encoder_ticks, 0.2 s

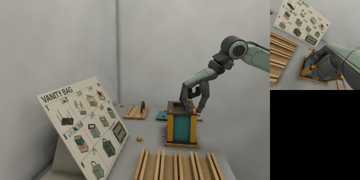R joints -20 18 92 -19 -79 32, 670 167 155, 0 1 -100, 97 -22 -1, 11, tips 14 40 148, 31 69 149, 8 71 149, -14 51 68. Torso joints 784. Base. Camera 746 967 373, 19 -97 -18, -98 -19 -1
1817,2257,3090,1829,1155,2412,11,14,40,148,31,69,149,8,71,149,-14,51,68,784,0,0,2048

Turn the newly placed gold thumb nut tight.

1821,2256,3092,1839,1160,2394,12,13,40,148,31,69,149,8,72,150,-14,51,68,784,0,0,2048
